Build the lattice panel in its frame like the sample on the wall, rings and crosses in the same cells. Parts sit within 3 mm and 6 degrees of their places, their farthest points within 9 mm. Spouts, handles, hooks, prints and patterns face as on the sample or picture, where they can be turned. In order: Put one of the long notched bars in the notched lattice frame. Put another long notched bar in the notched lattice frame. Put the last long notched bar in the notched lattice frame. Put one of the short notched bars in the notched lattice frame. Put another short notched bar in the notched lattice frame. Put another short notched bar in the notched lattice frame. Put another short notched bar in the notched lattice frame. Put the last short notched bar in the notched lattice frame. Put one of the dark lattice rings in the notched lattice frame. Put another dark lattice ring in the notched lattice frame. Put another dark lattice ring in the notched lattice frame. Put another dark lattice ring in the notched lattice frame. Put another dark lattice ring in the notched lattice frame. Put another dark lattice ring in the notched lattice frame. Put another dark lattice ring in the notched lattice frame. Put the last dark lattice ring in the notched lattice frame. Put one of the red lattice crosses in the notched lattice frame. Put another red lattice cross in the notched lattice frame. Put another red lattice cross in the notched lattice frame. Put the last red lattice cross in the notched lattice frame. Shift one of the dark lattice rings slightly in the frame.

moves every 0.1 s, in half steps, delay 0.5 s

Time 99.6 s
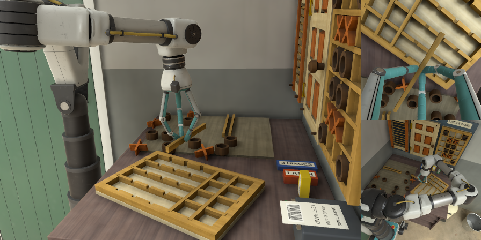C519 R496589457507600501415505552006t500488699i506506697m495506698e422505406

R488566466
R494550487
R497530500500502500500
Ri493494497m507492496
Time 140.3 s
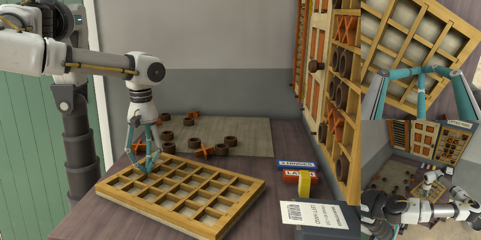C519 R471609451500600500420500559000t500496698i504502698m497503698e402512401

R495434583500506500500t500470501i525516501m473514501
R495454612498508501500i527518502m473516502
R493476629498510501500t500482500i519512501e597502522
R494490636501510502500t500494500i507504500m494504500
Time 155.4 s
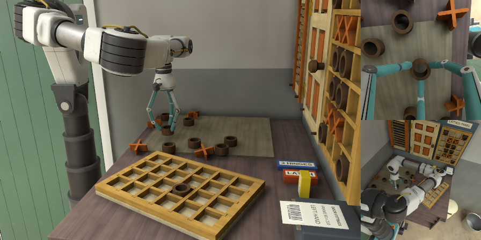C519 R483602524500600500433500574040t500472699i522513699m478513699e464524438

R530496374
R528498375
R528498375498500501500
R528498375e423488454
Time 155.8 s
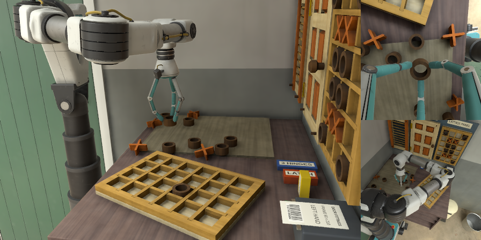C519 R486590509500600501433500574040t500472699i522513699m478513699e456516428

R530498374e428488461
R530498374499498498500e433488467
R530498374e444492475
R528502375
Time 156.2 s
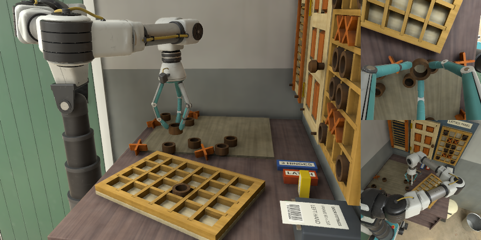C519 R491590488500600501432500573040t500472699i522513699m478513699e441514415

R528512378
R523530392
R518548411
R512554444498500501500
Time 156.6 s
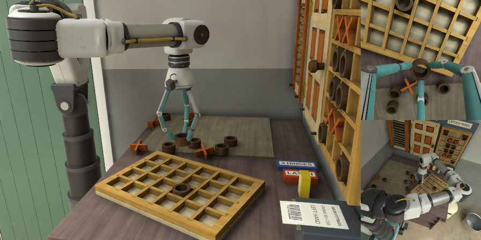C519 R497590462500600501432499573040t500472699i522513699m478513699e428512408

R507548474
R501530494
hold
hold
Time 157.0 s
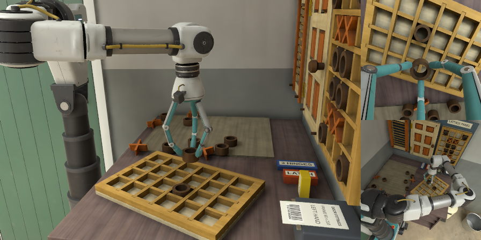C519 R502593441500600501432499573040t500472699i522513699m478513699e421512405

R498498504
hold
hold
hold
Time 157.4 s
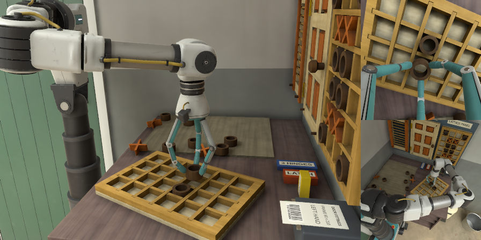C519 R503601435499600501432499573040t500472699i522513699m478513699e421515406

hold
R500496503
hold
hold
hold
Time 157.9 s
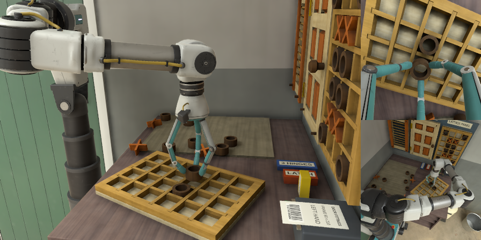C519 R503602435499600501432499573040t500472699i522513699m478513699e421515406

hold
R497500505
R495504507
R495508507
R497510503
R498510501
R498510501
R498510504
R498512504i487493496m513494496
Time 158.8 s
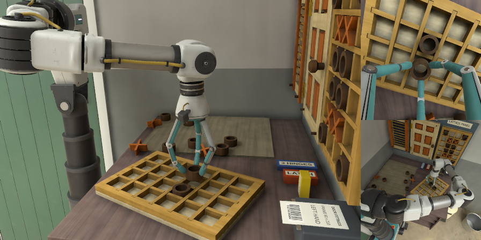C519 R503602436499600501432499573040t500472699i522513699m478513699e421515406

R497512503
R498512501
R498510501
R498510504
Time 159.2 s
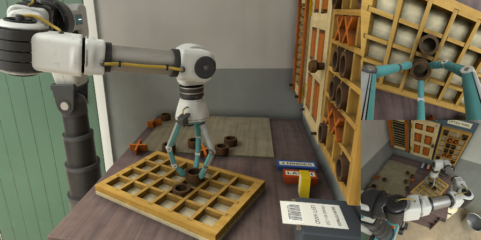C519 R503604436499600501432499573040t500472699i522513699m478513699e421516406

R498510504
R497510503
R498510501
R498498501
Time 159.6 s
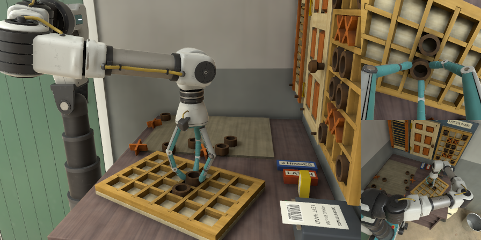C519 R503607436499600501432499573040t500473699i522513699m478514699e421516406

Ri486493496m512492497
hold
hold
hold
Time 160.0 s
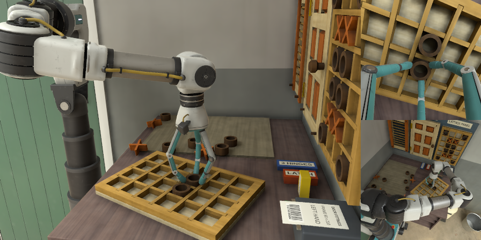C519 R503609436499600500432499573040t500473699i523513699m478514699e422517406

hold
Rt500507498i489494497m511493497
R497498503t500503499i495497499m504497499
Rt500499500i501500500m499500500
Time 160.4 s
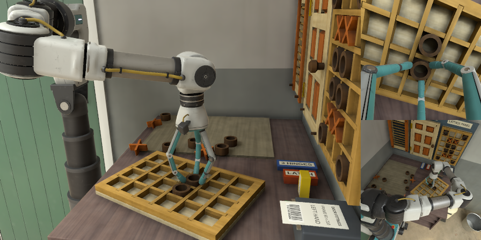C519 R503609436499600500432499573040t500473699i522513699m478514699e422517406

Rt500499500i501501500m499501500
Rt500499500i501501500m498501500
Rt500498500i502501500m498501500
Rt500497500i502501500m498501500
Rm498502500
R500496503t500498500i502501500
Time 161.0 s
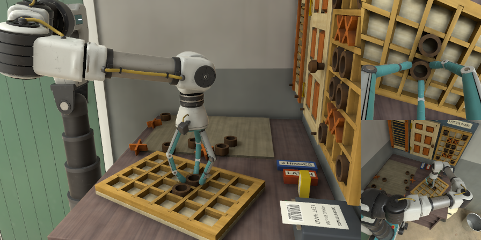C519 R503609436499600501432499573042t500472699i524514699m477514699e421517406

R498484501i503502500m498501500
R498466504t500498500i504502500m498501500
R495442519t500497500i505503500m496502500
R491426543499502498500
R486432575500506500500t500498501m497501501
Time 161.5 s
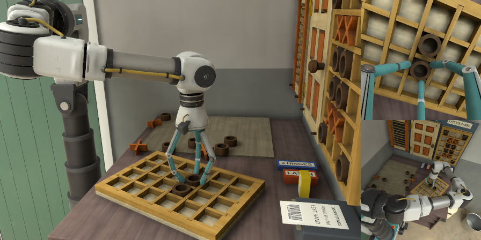C519 R503609436499600501432499573047t500469699i524515699m475515699e421517406

R481450605500510500500
R478474626500510500500
R477488631500512500500
R477494634500512500500e552504523
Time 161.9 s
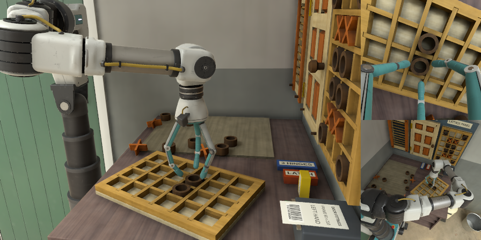C519 R503603437499600501432499573055t500466699i529517699m471517699e421516406

R474498634500514500500
R475498632500514500500
R474498634501516502500
R475498632501516502500
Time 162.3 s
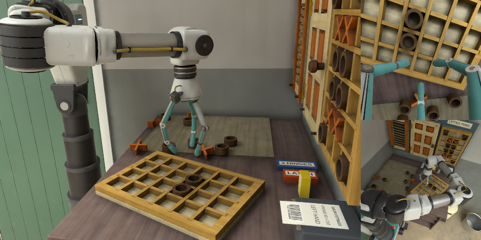C519 R500595455500600500436500577058t500465700i531518699m469518700e425514407

R474498634501518502500
R474498634500518500500e577512561
R475498632500518500500e578510568
R475498632500518500500e578512578
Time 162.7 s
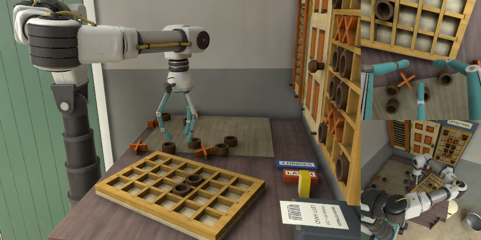C519 R496595479500600500443500582058t500465700i531518699m469518700e436515412

R475498632502516499500e573514582
R474498634502516499500
R475498632502516499500
R475498632500516500500
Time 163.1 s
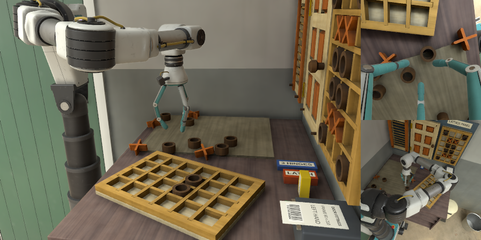C519 R492595502500600500452500588058t500465700i531518699m469518700e450518422

R477498634500516500500
R475498632500516500500
R474498634500514500500
R474498634502514499500
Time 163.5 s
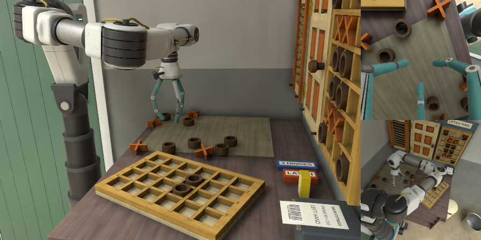C519 R488595526500600500461500592058t500465700i531518699m469518700e465520438

R475500632502512499500
R476508624502510499500
R478518613500508500500
R484526585502506499500
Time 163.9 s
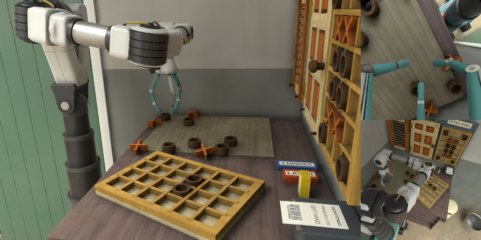C519 R484595550500600499471501596058t500465700i531518699m469518700e477523459

R490532554502504499500
R494526525
hold
hold
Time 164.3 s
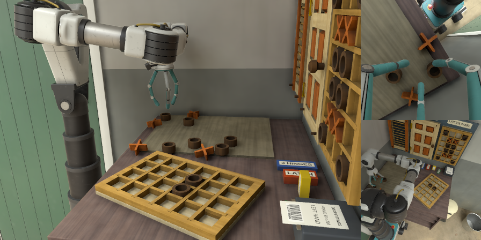C519 R480595572500600499477501597058t500465700i531518699m469518700e483526482

hold
hold
hold
R498500501
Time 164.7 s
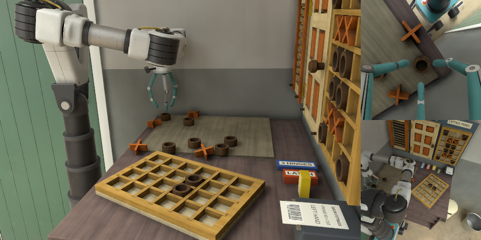C519 R478601582500600500480500598058t500465700i531518699m469518700e483529493

hold
R497500500
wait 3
R498510504
R497522505498502501500
